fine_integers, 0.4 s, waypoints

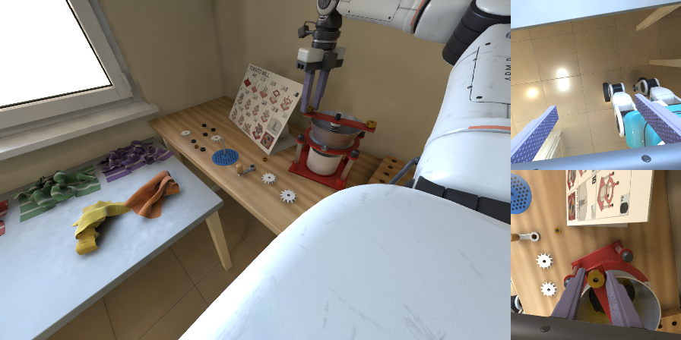R 392 -593 228, 0 0 -100, -37 -93 0, 35. L 257 270 308, 0 0 -100, 0 -100 0, 128. Base. Head -46 43. Camera 128 -60 467, 51 -52 -68, -72 -70 0
39192,-59291,22833,-30829,5907,-42,3483,25687,27024,30829,31410,3,5,12800,0,0,0,-7980,7503

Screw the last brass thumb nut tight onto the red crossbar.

39190,-59317,22855,-30294,-8387,1,3482,25691,27046,30811,31413,3,3,12800,1,0,0,-7965,7503
